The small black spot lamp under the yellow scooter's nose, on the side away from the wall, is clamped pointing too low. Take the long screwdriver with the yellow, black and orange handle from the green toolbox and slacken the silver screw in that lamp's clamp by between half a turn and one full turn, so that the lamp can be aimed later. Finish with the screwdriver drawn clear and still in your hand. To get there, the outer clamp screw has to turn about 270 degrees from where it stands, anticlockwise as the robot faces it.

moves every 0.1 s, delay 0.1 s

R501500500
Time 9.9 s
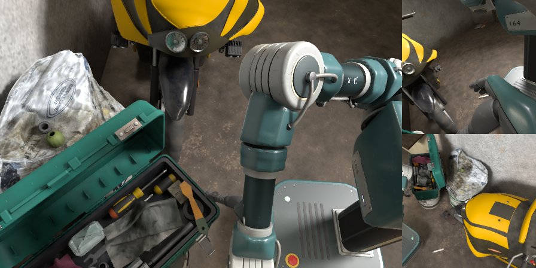C560 R515663314449553568585517550096t515488623i521606624m504606625r487607622l472604602e529586327

R498500502499497498500t500506501i500494501m500494500r500494500l500496502e496503507
R494502504497493496500t500511501i500489501m500488500r500488500l500491504e490507518
R488504506495486492500t500511501i500488501m500488500r500488500e484514528
R482506506494480489500t500512500i500488500m500488500r500488500l500496502e481521533
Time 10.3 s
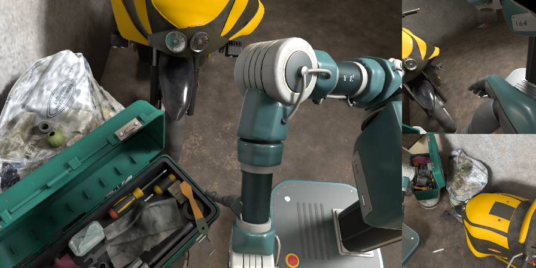C560 R513664314447557563582515555085t515497624i521596626m504597625r488597622l472598605e527588330

R478506503495476486500t500512500i500489500m500488500r500488500l501494503e481526533
R476506500496476485500t500512500i500490500m500488500r500488500l501489503e485524527
R475506497498476484500t500512500i500489500m500488500r500488500l500485502e491516517
R474505495500475484500t500511500i500490500m500490500r500494500l500487500e495509511
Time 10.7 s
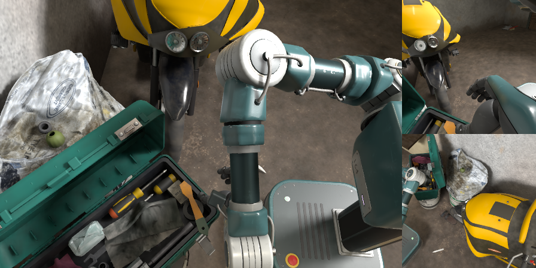C560 R504667315444572541563505578056t515511624i521582626m504582625r488582622l473587609e520596342

R473504494501475484500t500504500i500498500m500499500r500495500e497506506
R473504493502476484500t501516497i500492498m500496499r500496500l500497500e496509507
R472503493503476484500t500501500i500498500m500498500r500497500e496510508
R471503492503475484500t500507499i500494499m500496499l500499500e495514510
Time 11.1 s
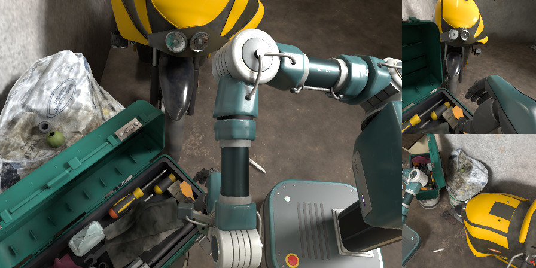C560 R491670311452585523529491595033t516525623i521572625m504574625r488574622l472577609e518601347

R470504492503475484500t499495501i500502500m500499500e495515510
R470505492503475484500i500502500e494519510
R469506492503475485500e495519511
R469507492503474485500t500498500e496517510
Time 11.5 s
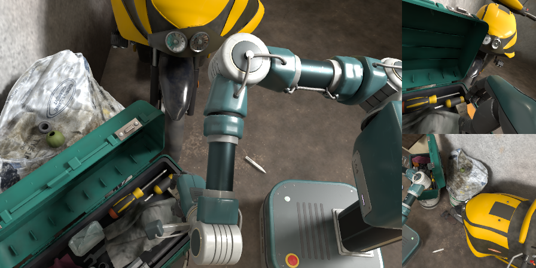C560 R480672308466593513492484598037t515521624i521574625m504573625r488574622l473576609e516608351

R468507492503474486500e498510506
R468507492503474487500
R467508493503474487500
R465508494503473487500
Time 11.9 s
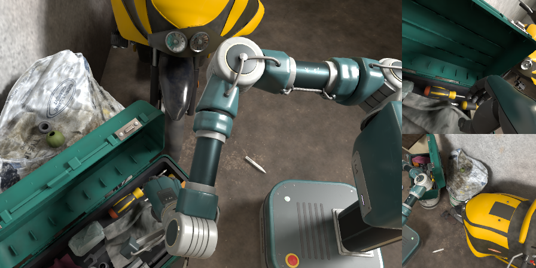C560 R469675305480598508460484590038t515520624i521574625m504573625r488574622l473576609e515610352

R469507496503477489500
R476505497502482492500e498507500
R486503498501489496500e498508501
Re499505502
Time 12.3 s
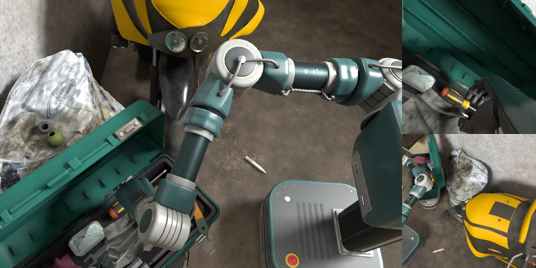C560 R457678304492599508434489574038t515520624i521574625m504573625r488574622l473576609e515612353

R500500500500499500500
hold
hold
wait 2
R501500499
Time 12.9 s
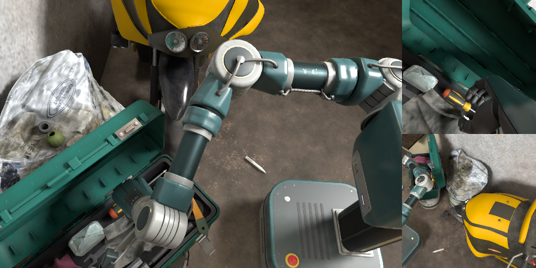C560 R457678304493599508432489573038t515520624i521574625m504573625r488574622l473576609e515613353

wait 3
R495508503501500501500
R488518506502500502500e497521499
R482530510503500503500e496533499
R481535511503500503500e497540500
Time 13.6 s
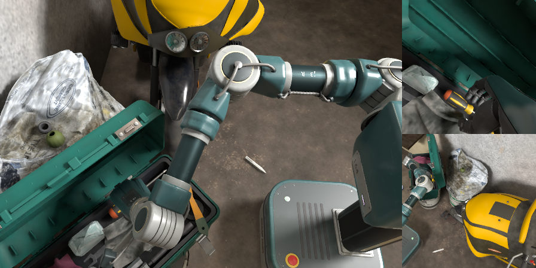C560 R453683305491599509432487573038t515520624i521574625m504573625r488574622l473576609e514616353

R486531510503500503500e498533499
R492523506
R497513503e500514499
R499507501e500509499
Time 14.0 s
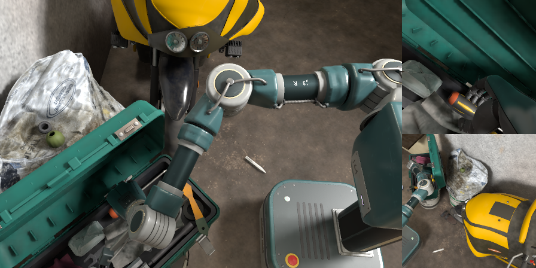C560 R448694309488598513433483572038t515520624i521574625m504572624r488574622l473576609e513629353

R501506500e500506499
Rm500502501e500504499
Rm500503502
hold
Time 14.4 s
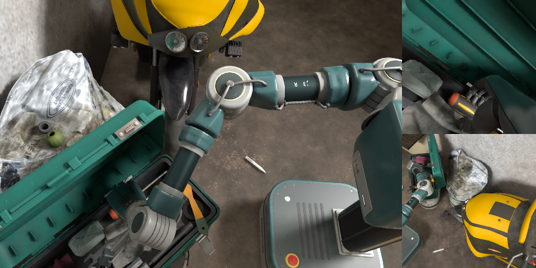C560 R448695309487598513433482572038t515520624i521574625m504572624r488574622l473576609e513630352

Rm500504502
R502504500m500504502
R503504498498501498500e500509501
R505504496m500504502e500511500
R507504494m500503502e501510501
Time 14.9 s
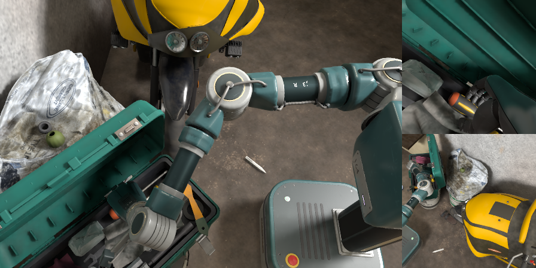C560 R448695308488598513433483573039t515520624i521574625m504574625r488574622l473576609e514631352

R508502493e501508500
R509502492e501509500
R509501491i500498500m500499500e501509498
R510501490m500498500e501508497
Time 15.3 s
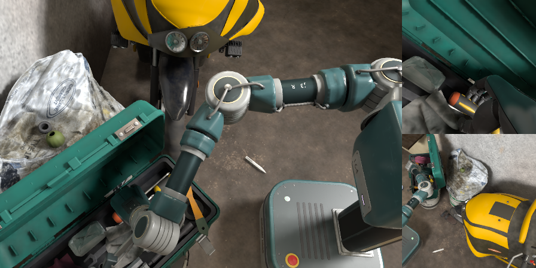C560 R451695306489599512434483573041t515520624i521575625m504577627r488574622l473576609e514635352

R509501491m500497499e501507497
R507501493m500497499
R505499495i500499501m500496499
R503494497i500499501
